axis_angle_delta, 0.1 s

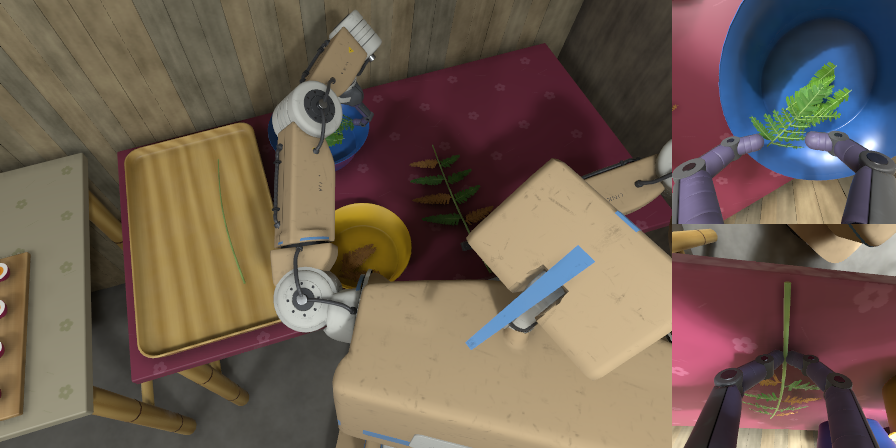R 339 7 17, 35 23 -91, -54 84 0, 0, tips 0 -7 146, 0 9 146. L 563 355 90, 12 3 -99, 15 99 5, 40, tips 0 29 130, 0 -27 130. Base. Camera -167 151 949, 46 16 -88, 23 -97 -6

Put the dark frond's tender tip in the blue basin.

right position: 0.0 0.0 0.0; thumb: 0.0 0.6 -0.3; index: 0.0 -1.1 -0.5
left position: -0.3 1.6 -1.9; rotation: 0.82 0.55 -0.17 0.5; gripper: 2.5; thumb: 0.0 -0.3 -0.1; index: 0.0 0.5 -0.2
base: 0.0 0.0 0.0
